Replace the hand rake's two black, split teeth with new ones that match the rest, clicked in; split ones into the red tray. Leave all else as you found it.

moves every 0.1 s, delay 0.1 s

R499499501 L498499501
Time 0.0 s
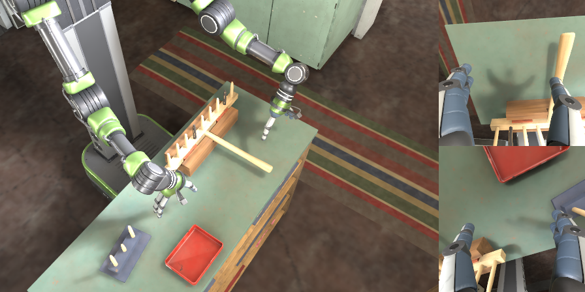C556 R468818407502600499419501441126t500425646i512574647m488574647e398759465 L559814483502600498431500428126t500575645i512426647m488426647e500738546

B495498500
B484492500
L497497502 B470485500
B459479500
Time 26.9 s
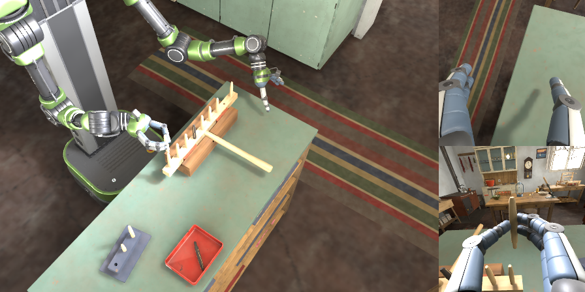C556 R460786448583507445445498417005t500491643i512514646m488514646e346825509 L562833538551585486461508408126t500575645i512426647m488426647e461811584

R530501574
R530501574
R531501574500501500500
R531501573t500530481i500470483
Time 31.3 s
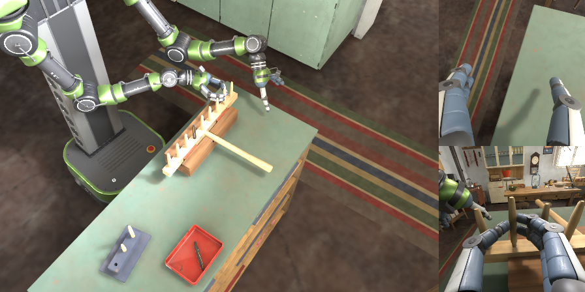C556 R508818525581508442442497419005t500490644i512514646m488513646e369820522 L562833538551585486461508408126t500575645i512426647m488426647e460811584

R499508500
R499512500
R499513500
R498512500
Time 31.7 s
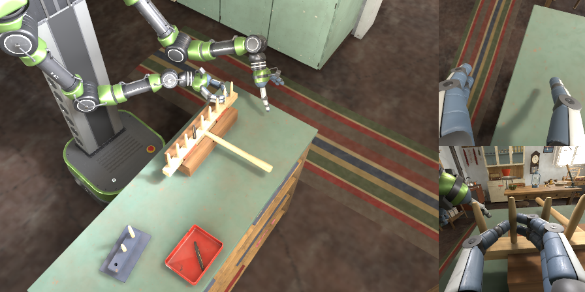C556 R508821525581508442442496419005t500490644i512514646m488513646e369820522 L562833538551585486461508408126t500575645i512426647m488426647e460811584

R498512499
Rm500467479
hold
R499505499t500534475i500473485m500470484
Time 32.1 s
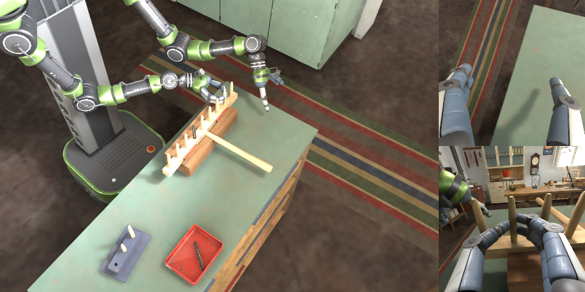C556 R508822525581507442442497419005t500490644i512514646m488513646e370820522 L561833538551585486461508408126t500575645i512426647m488426647e461811584

R498500500
R498498500
R498496499t500533477i500472485
R498496499
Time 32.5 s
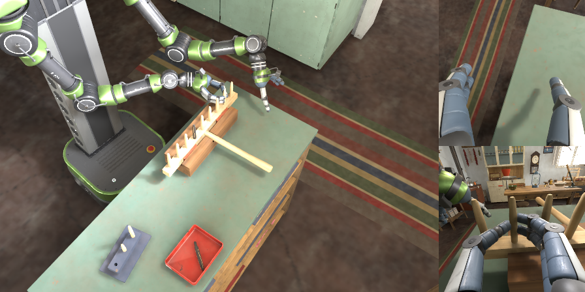C556 R509822525581508442442496419005t500491643i512514646m488514646e369820522 L562834538551585486461508408126t500575645i512426647m488426647e461811584

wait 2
R498497500t500526484i500478489m500476488
R498498500t500509496i500492497m500491497
R497498500t500499500i500501500m500501500
R496498501t500498500i500502500m500502500
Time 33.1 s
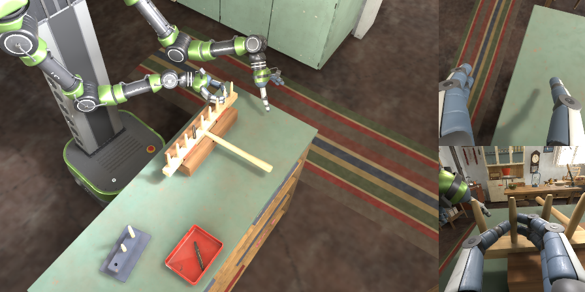C556 R509822525581509442442496419006t500491644i512515646m488514646e369820522 L562833538551585486461508408126t500575645i512426647m488426647e460811584

R491496506t500498500i500503500m500503500
R484494510t500497500i500504500m500504500
R473492513t500486500i500512500m500511500
R465492511501500499500t500480501i500517500m500516500
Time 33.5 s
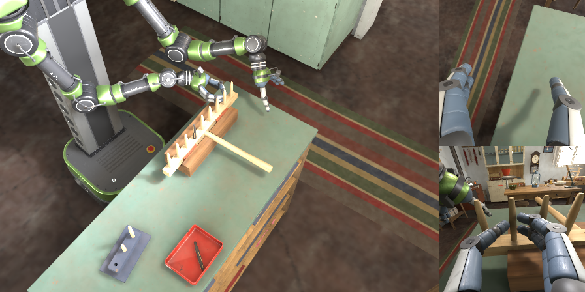C556 R506821527581508442442496419013t500487644i512518646m488517647e367821522 L562833538551585486461508408126t500575645i512426647m488426647e460811584

R461494497t500483501i500512500
R461496478t500490501
R461497459500500499500
R460498447500500498500
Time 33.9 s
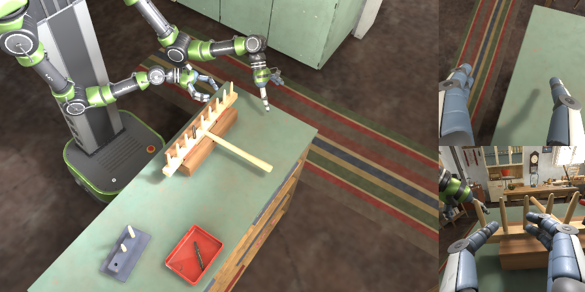C556 R494819527581509442442497419046t500468645i512532646m488531647e356824520 L562833538551585485461508408126t500575645i512426647m488426647e460811584

R458499441t500499500i500501500
R458499439501501498500
R460499443
R464499448500501498500
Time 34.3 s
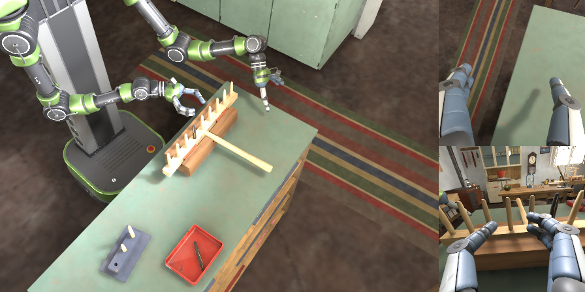C556 R480818507581508442442499418049t500466646i512533646m488533647e339825515 L562833538551585486461508408126t500575645i512426647m488426647e461811584

R473499459
R481499470
R490499481500500499500
R495499489
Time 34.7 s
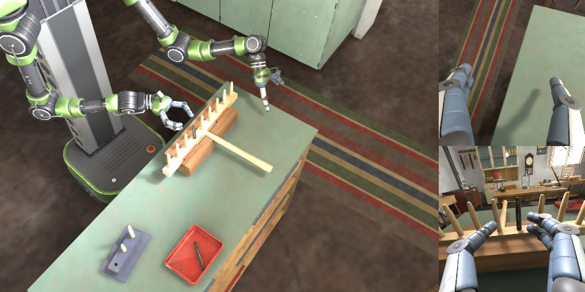C556 R470818492581507442442500419049t500466645i512533646m488533647e329825515 L562833538551585486461508408126t500575645i512426647m488426647e461811584

hold
hold
hold
hold
hold
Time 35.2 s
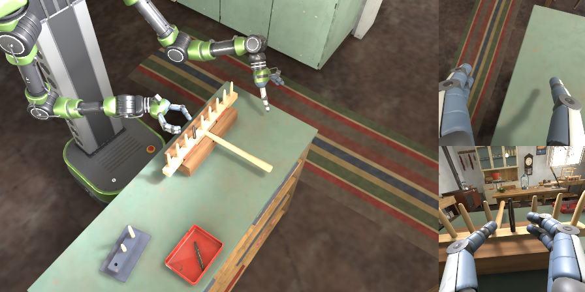C556 R469818489581507442442500419049t500466645i512533646m488533647e328825516 L562833538551585486461508408126t500575645i512426647m488426647e461811584

hold
R504503497t500504500i500497501m500496500
R509506494t500505500i500496501m500495500
R514508490t500505500i500495500m500495500
R517508488t500505500i500495500m500495500
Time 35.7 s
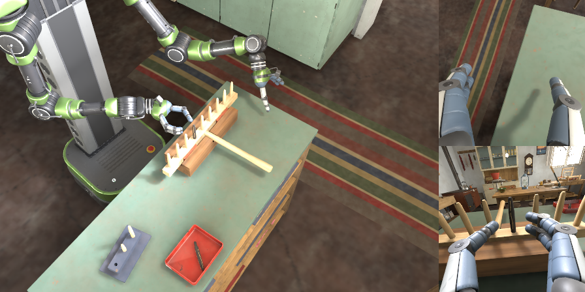C556 R471820488581506442442500419043t500470646i512530647m488529647e330825515 L562833538551585486461508408126t500575645i512426647m488426647e461811584

R517506487t500505500i500494500m500495500
R516503487t500505500i500495500m500495500
R512501490501500501500t500505500i500495500m500495500
R508500493t500505500i500495500m500495500
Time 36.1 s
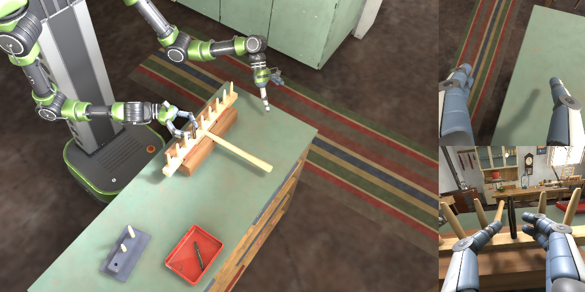C556 R477822484581506442442500419033t500475646i512525647m488524647e336825515 L562833538551585486461508408126t500575645i512426647m488426647e461811584

Rt500505500i500495500m500495500
Rt500505500i500495500m500495500
Rt500505500i500495500m500495500
Rt500505500i500495500m500495500
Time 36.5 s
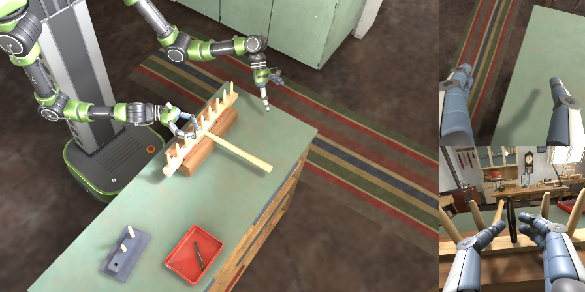C556 R479822482581508442442500419021t500481646i512519647m488519647e339825514 L562833538551585486461508408126t500575645i512426647m488426647e461811584

Rt500505500i500495500m500495500
Rt500505500i500495500m500495500
Rt500505500i500495500m500494500
Rt500501499i500499499m500498499
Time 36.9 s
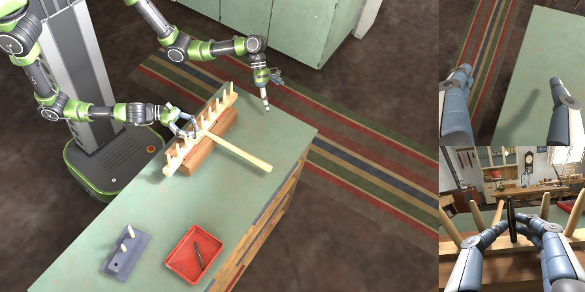C556 R479822482581508442442500419010t500486646i512513647m488514647e339825514 L562833538551585486461508408126t500575645i512426647m488426647e461811584

Rt500513493i500490495m500489495
Rt500525485i500480490m500480489
Rt500533479i500474486m500473485
Rt500531480
Rt500530481
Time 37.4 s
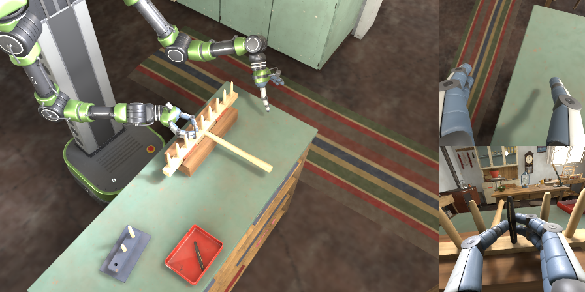C556 R480822482581508442442500419006t500489644i512512646m488512646e339825514 L562833538551585486461508408126t500575645i512426647m488426647e461811584

hold
R497497501
R497494501
R497490501
R497485501
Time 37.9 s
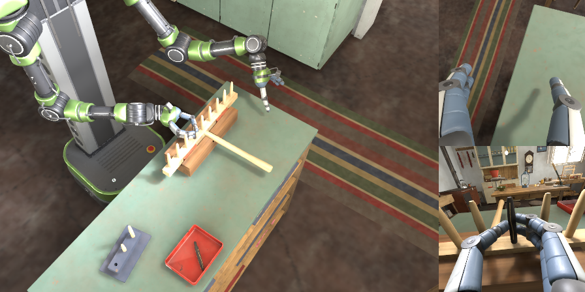C556 R480822482581508442442500419006t500489644i512512646m488512646e339825514 L562833538551585486461508408126t500575645i512426647m488426647e461811584

R497479501
R498482501
R499485500
R499489500
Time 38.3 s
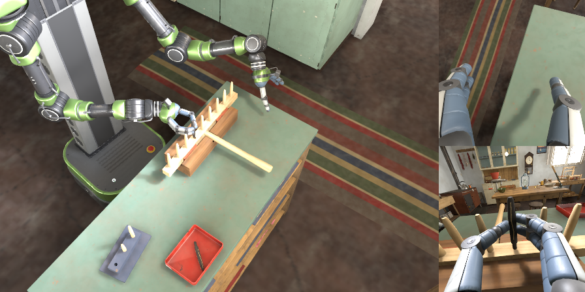C556 R479815482581508442442500419005t500490643i512512646m488512646e339825514 L562833538551585486461508408126t500575645i512426647m488426647e460811584

R499493500
R499495500
Rt500528483i500474487m500473486
hold
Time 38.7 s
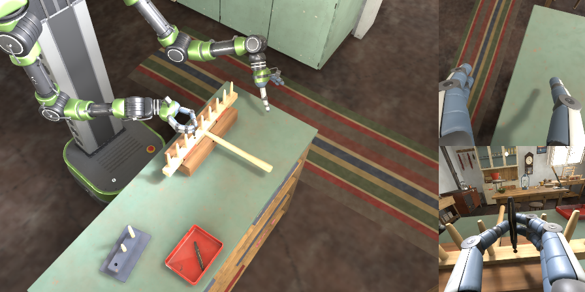C556 R479813482581508442442500419005t500490643i512512646m488512646e340825514 L562833538551585486461508408126t500575645i512426647m488426647e461811584

hold
R495489503501501500500
R490477507502503501500
R483460513505505503500
R477448515508508505500
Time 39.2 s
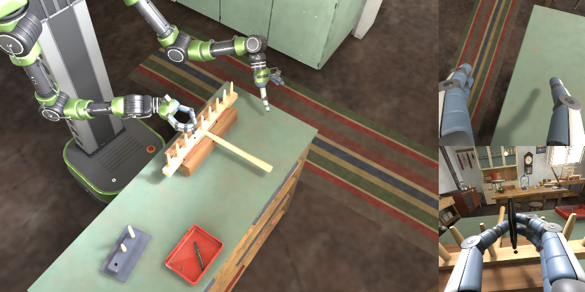C556 R478810483580509441441501419006t500490643i512512646m488512646e340825514 L562833538551585486461508408126t500575645i512426647m488426647e461811584

R476445506509510505500
R480451491510511505500
R488465468511512506500
R496479448512513507500
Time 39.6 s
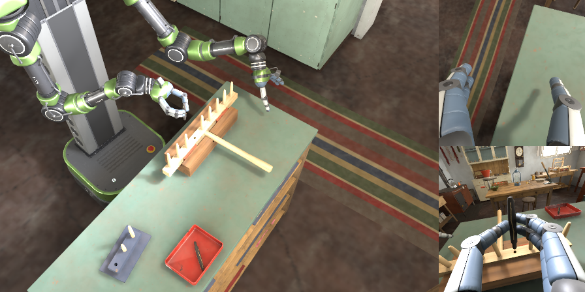C556 R472795486574518436434504425005t500490643i512512646m488512646e343825514 L562833538551585486461508408126t500575645i512426647m488426647e461811584

R502490432514514508500
R506495423515516509500
R508497420516517510500
R508498419516517510500
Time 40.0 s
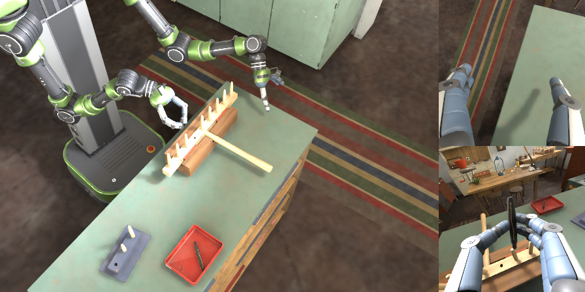C556 R471788468561534429423508437005t500490643i512512646m488512646e359823509 L562833538551585486461508408126t500575645i512426647m488426647e461811584

R508499418517517510500
R508498418516517510500i500474486m500472485
R508498418516517510500
R508499418515516509500
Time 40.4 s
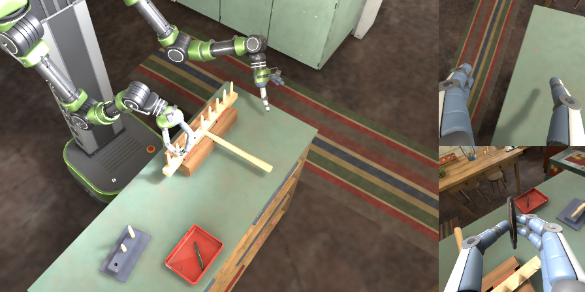C556 R474789435538558428409508459005t500490643i512512646m488512646e378815496 L562833538551585486461508408126t500575645i512426647m488426647e460811584

R507502418514514508500
R507506420512513507500
R506514427509510506500
R505522436506507504500
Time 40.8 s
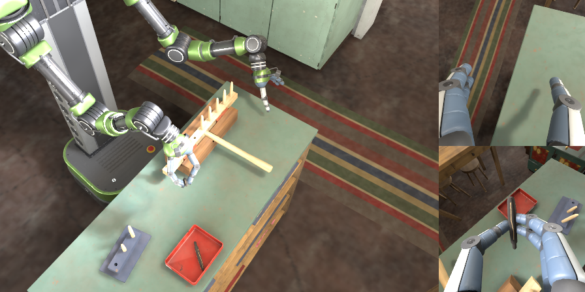C556 R477789410520572433403503475005t500490643i512512646m488512646e392800478 L562833538551585486461508408126t500575645i512426647m488426647e460811584

R503531448504503502500
R502537457
R502544466
R501549472
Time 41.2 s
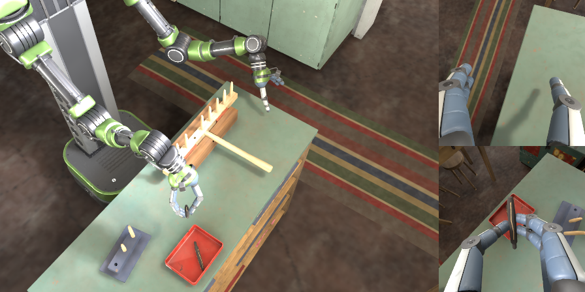C556 R479799386510578438401500483005t500490643i512512646m488512646e395791468 L562833538551585486461508408126t500575645i512426647m488426647e460811584

R501553479t500528484
R500554484
R499554486
R499553487
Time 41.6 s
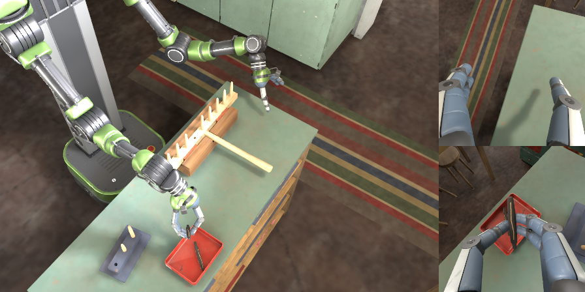C556 R480817377511578438401500483005t500490643i512512646m488512646e393790465 L562833538551585486461508408126t500575645i512426647m488426647e460811584

R498546489
R498537491
R498522495
hold
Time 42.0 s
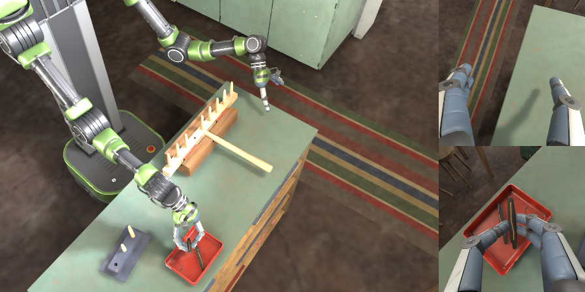C556 R480834373511578438401500483005t500489644i512512646m488512646e393789464 L562833538551585486461508408126t500575645i512426647m488426647e460811584

hold
hold
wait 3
R500499501
hold
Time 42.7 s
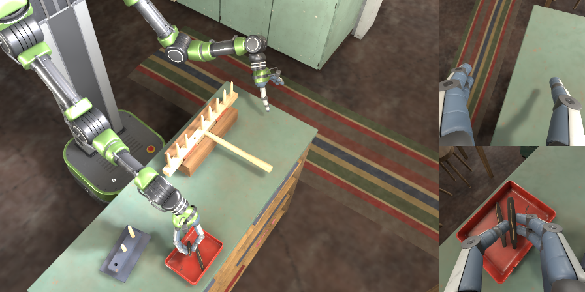C556 R480837372511578438401500483005t500489644i512512646m488512646e393789463 L562833538551585486461508408126t500575645i512426647m488426647e460811584

Rt500527485i500473486m500472484
hold
hold
R498500501t500515493i500486494m500485493
Rt500501500i500500501m500500501
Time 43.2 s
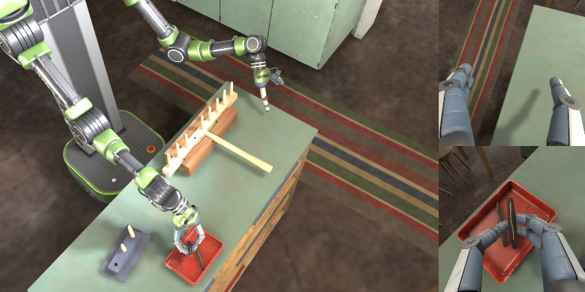C556 R480837372511578438401500483006t500489644i512512646m488512646e393788463 L562833538551585486461508408126t500575645i512426647m488426647e460811584

Rt500499500i500502500m500502500
R499497501t500498500i500502500m500502500
R499488503498499499500t500497499i500503499m500503499
R498476506497497498500t500492500i500508500m500508500
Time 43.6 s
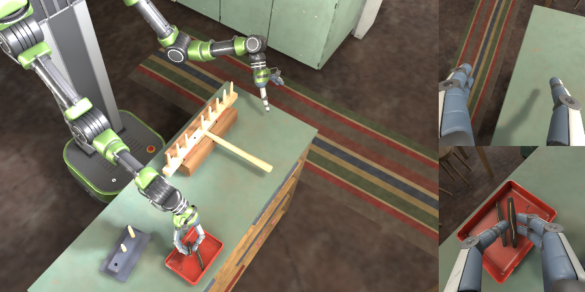C556 R480837372511578438401500483011t500487644i512515647m488515647e393789463 L562833538551585486461508408126t500575645i512426647m488426647e460811584

R496460511494493496500t500482501i500516500m500516500
R493446514492489494500t500482501i500516500m500516500
R485440518490486492500m500511500
R474442519488485491500
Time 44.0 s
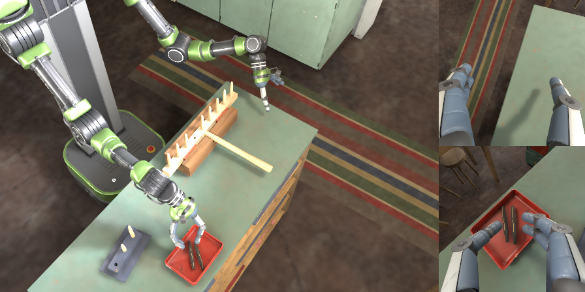C556 R479825375519573435403503476039t500472645i512527647m488528647e389795467 L562833538551585486461508408126t500575645i512426647m488426647e460811584

R457457520487483491500i500502500
R441473519486481490500
R429488518485480489500
R423496517484479488500
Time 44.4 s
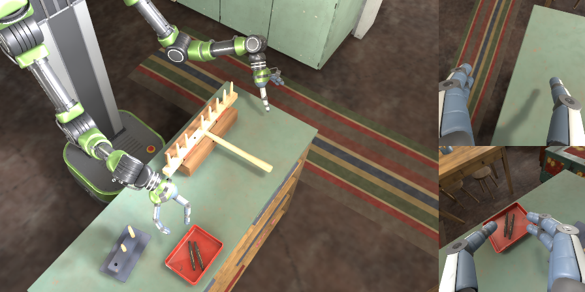C556 R467809382540560431411509456049t500466645i512533646m488533647e375808473 L562833538551585485461508408126t500575645i512426647m488426647e460811584

R420501516483478488500
R420503516483478488500
R420503516484478487500
R423505515485479488500
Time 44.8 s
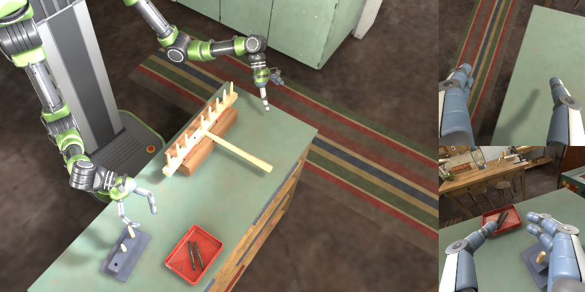C556 R441808388565539435427509433049t500466645i512533646m488533647e354819484 L562833538551585485461508408126t500575645i512426647m488426647e460811584

R433513512486482489500
R447525509488485491500
R468540504490487492500
R484550500491488493500
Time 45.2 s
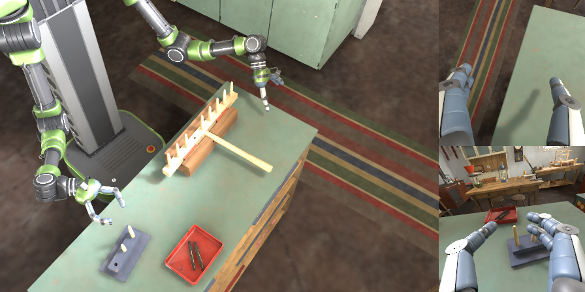C556 R418811392583519447445505417049t500466645i512533646m488533647e344822489 L562833538551585486461508408126t500575645i512426647m488426647e461811584

R496548498493490495500
R500538498495493496500
R501524499
R501513500499498499500
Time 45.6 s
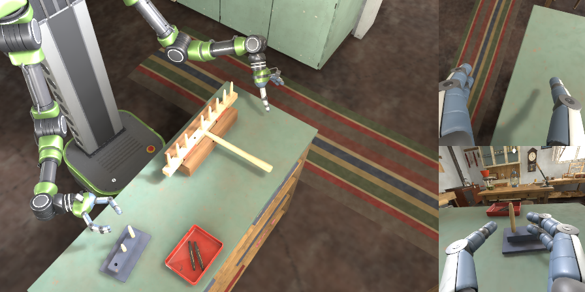C556 R414827392590508457456500410049t500466645i512533646m488533647e343821486 L562833538551585486461508408126t500575645i512426647m488426647e461811584

hold
R500502501
hold
hold
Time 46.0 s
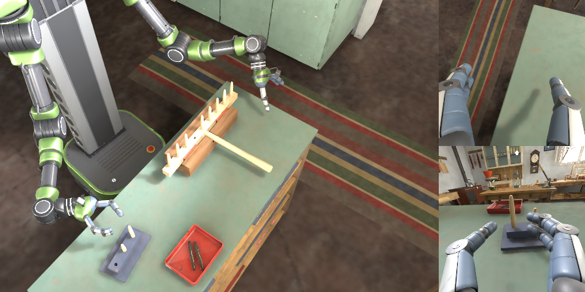C556 R415830392591506458458500409049t500466645i512533646m488533647e343820485 L562833538551585486461508408126t500575645i512426647m488426647e460811584

R499499500
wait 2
R506501497t500504500i500495500m500495500
R513503494
R520505491t500504500m500495500
R523506489t500504500i500495500m500495500
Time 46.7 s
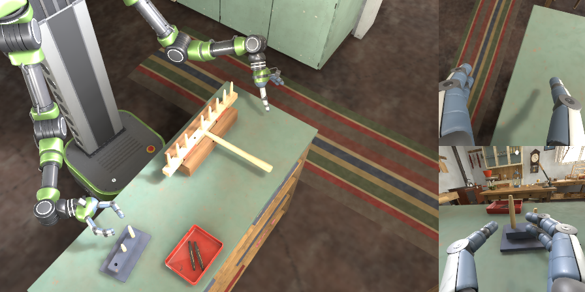C556 R417831391591507458458500409044t500469645i512530646m488530647e344820483 L562833538551585486461508408126t500575645i512426647m488426647e460811584

R525505488t500504500i500495500m500495500
R523502488t500504500m500495500
R518500492t500504500i500496500m500495500
R511499495t500504500i500496500m500495500
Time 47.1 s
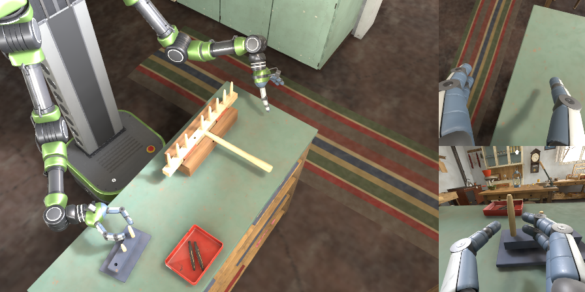C556 R425833387591507458458500409034t500473645i512524646m488524647e347817478 L562833538551585486461508408126t500575645i512426647m488426647e461811584

Rt500504500i500496500m500495500
Rt500504500i500496500m500495500
Rt500504500i500496500m500495500
Rt500504500i500496500m500495500
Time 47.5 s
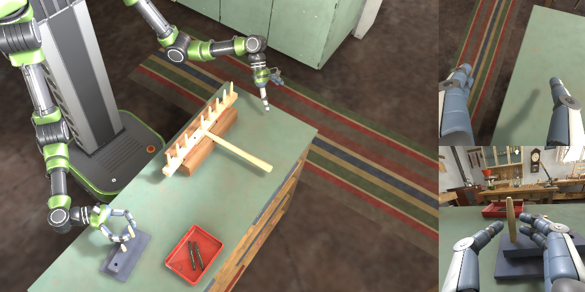C556 R428833386591507458458500409024t500478645i512520646m488518647e349816476 L562833538551585486461508408126t500575645i512426647m488426647e460811584

Rt500504501i500496500m500495500
Rt500504501i500496500m500495500
R500499501t500504500i500496500m500495500
Rt500505500i500496500m500495500
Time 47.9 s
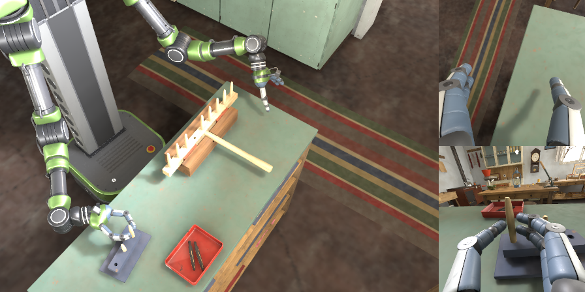C556 R428833386591507458458500409014t500483646i512516646m488513647e349817476 L562833538551585486461508408126t500575645i512426647m488426647e460811584

R500497501t500501500i500496501m500499500
R499494500i500496500
R499490500i500495500
R499487501t500506498i500497499m500495498
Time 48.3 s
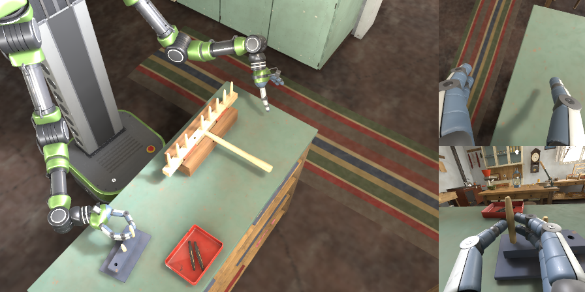C556 R428833386591507458458500409011t500484646i512512647m488512648e349817476 L562833538551585486461508408126t500575645i512426647m488426647e460811584

R499484501t500514494i500492496m500489495
R499483501t500521490i500487493m500484493
R499485501t500522489i500484492m500482492
R500489501t500520490
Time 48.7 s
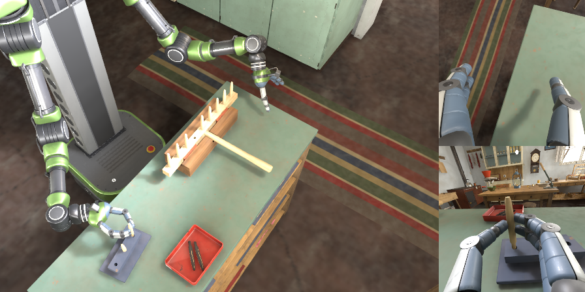C556 R428828386591507458458500409007t500486645i512511647m488511647e348817476 L562833538551585486461508408126t500575645i512426647m488426647e460811584

R500493500
R500495500
Rt500519491
hold
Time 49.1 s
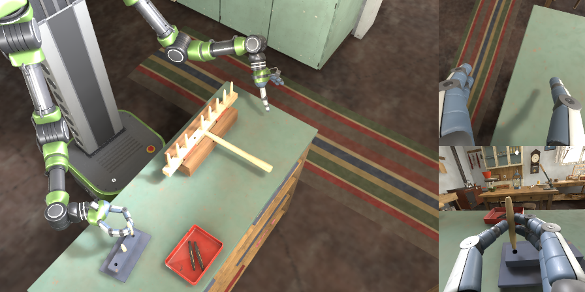C556 R428825385591507458458500409007t500487644i512511646m488511647e348817476 L562833538551585486461508408126t500575645i512426647m488426647e460811584

R499499501
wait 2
R500489500t500528484i500476487m500474487
R502475500500501500500t500534478i500471483m500469483
R504455499t500535477i500470482m500469482
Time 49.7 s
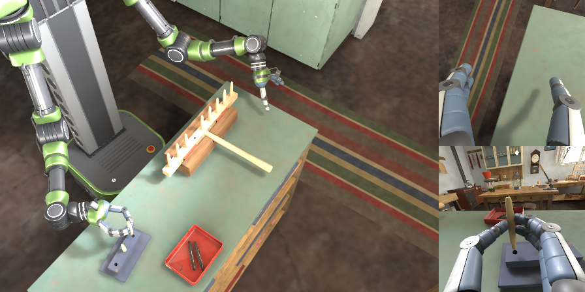C556 R428824385591507458458500409006t500487644i512511646m488511647e348817476 L562833538551585486461508408126t500575645i512426647m488426647e460811584

R506440498500502500500
R508428499500502500500t500534478
R510425504500503500500
R514433519500503499500
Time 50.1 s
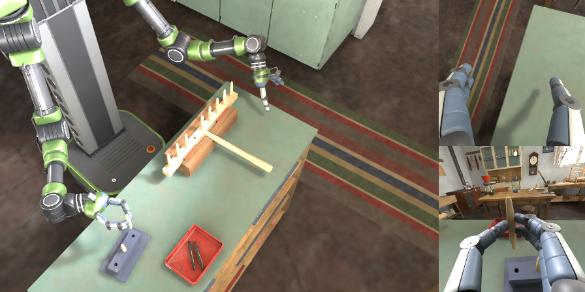C556 R430805385590507456456500410005t500488644i512510646m488510647e349816475 L562833538551585486461508408126t500575645i512426647m488426647e460811584

R517447534499503499500
R520467553499503499500
R523483567500503499500
R525495576500503499500
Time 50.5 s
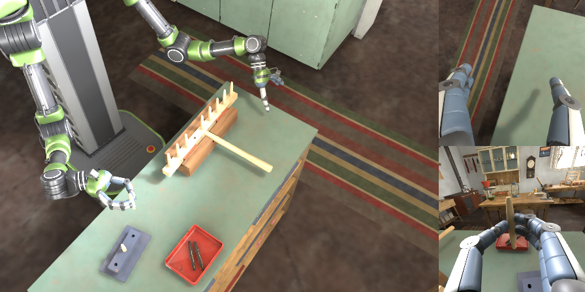C556 R435787392588507453453500412005t500488644i512510646m488510647e352817479 L562833538551585486461508408126t500575645i512426647m488426647e460811584

R525500578500503499500
R524502578499503499500
R524503578500503499500
R524503578500503499500
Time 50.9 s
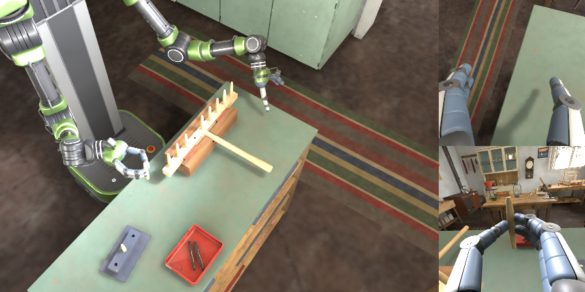C556 R445785421586507449449500414005t500488644i512510646m488510647e349823498 L562833538551585486461508408126t500575645i512426647m488426647e460811584

R524503578500503499500
R524503578500503499500
R524503578500503499500
R524503578500502499500
